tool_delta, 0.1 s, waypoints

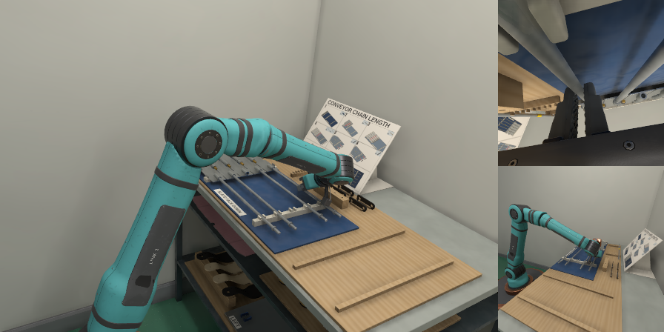R 240 656 1322, -39 64 66, -86 0 -50, 9. Camera 705, 3 40 91, 100 -7 0

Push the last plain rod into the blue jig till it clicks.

R500501501500500500511
